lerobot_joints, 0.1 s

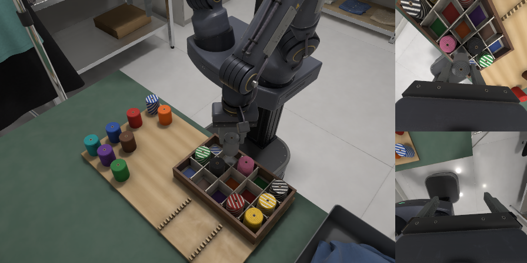R joints -10 -13 -13 121 -24 73 5, 281 -301 261, 0 0 -100, 0 -100 0, 110. L joints -21 21 -33 115 -12 43 48, 391 272 133, 0 0 -100, 76 -65 0, 44. Torso joints 502. Base. Camera 806 611 780, -43 -49 -76, -75 66 -1
{"right_j1.pos": -10.1, "right_j2.pos": -13.3, "right_j3.pos": -12.7, "right_j4.pos": 120.9, "right_j5.pos": -24.1, "right_j6.pos": 72.8, "right_j7.pos": 5.1, "right_grip.pos": 100, "left_j1.pos": -20.8, "left_j2.pos": 21.4, "left_j3.pos": -32.8, "left_j4.pos": 115.4, "left_j5.pos": -12.1, "left_j6.pos": 43.5, "left_j7.pos": 48.0, "left_grip.pos": 40, "t1.pos": 501.7, "forward.pos": 0.0, "left.pos": 0.0, "turn_left.pos": 0.0}

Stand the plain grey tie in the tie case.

{"right_j1.pos": -10.1, "right_j2.pos": -13.3, "right_j3.pos": -12.7, "right_j4.pos": 120.9, "right_j5.pos": -24.1, "right_j6.pos": 72.8, "right_j7.pos": 5.1, "right_grip.pos": 100, "left_j1.pos": -18.7, "left_j2.pos": 24.5, "left_j3.pos": -32.1, "left_j4.pos": 116.4, "left_j5.pos": -11.0, "left_j6.pos": 39.3, "left_j7.pos": 47.0, "left_grip.pos": 35, "t1.pos": 501.7, "forward.pos": 0.0, "left.pos": 0.0, "turn_left.pos": 0.0}
